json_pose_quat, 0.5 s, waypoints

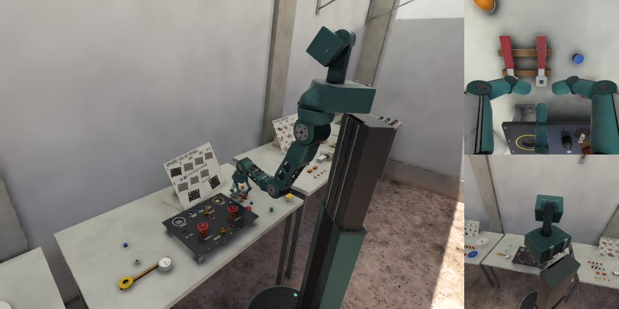R 309 -395 62, 0 0 -100, -25 97 0, 35, tips 0 -26 137, 22 13 137, -22 13 137. Base. Camera 395 870 899, -2 -91 -42, -100 1 4
{"arm": {"position": [0.309, -0.395, 0.062], "rotation": [0.002, 0.128, -0.992, -0.002], "gripper": 0.035, "thumb": [0.000, -0.026, 0.137], "index": [0.022, 0.013, 0.137], "middle": [-0.022, 0.013, 0.137]}, "base": [0.000, 0.000, 0.000]}

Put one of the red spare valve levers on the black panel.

{"arm": {"position": [0.309, -0.394, 0.014], "rotation": [0.001, 0.128, -0.992, -0.001]}}
